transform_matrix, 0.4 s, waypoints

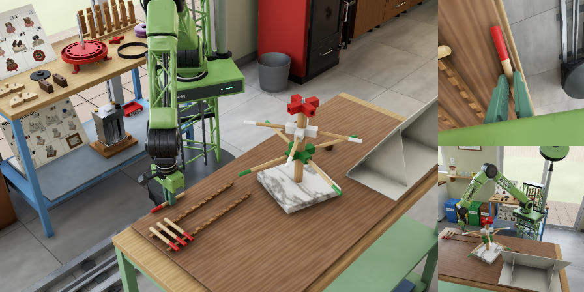R 855 -254 829, 0 0 -100, -91 -41 0, 11. Base. Camera 2152 -426 1972, -79 21 -58, 28 96 -4
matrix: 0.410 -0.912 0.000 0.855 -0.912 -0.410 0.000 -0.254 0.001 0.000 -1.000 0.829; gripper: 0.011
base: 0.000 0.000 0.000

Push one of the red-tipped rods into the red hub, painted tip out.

matrix: 0.412 -0.911 0.003 0.855 -0.911 -0.412 -0.001 -0.253 0.002 -0.002 -1.000 0.842; gripper: 0.000
